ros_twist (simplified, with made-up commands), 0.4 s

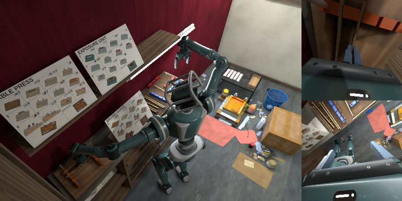R 372 -238 498, 0 0 -100, 0 -100 0, 110. L 271 742 60, 0 0 -100, -95 -31 0, 5. Base. Camera -536 627 1430, 57 -35 -74, -54 -84 -1

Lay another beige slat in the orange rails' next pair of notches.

right_twist: {linear: {x: 0.000, y: 0.000, z: 0.000}, angular: {x: 0.00, y: 0.00, z: 0.00}}
right_gripper: {position: 0.110}
left_twist: {linear: {x: 0.000, y: 0.000, z: 0.002}, angular: {x: 0.00, y: 0.00, z: 0.00}}
left_gripper: {position: 0.019}
cmd_vel: {linear: {x: 0.000, y: 0.000}, angular: {z: 0.000}}
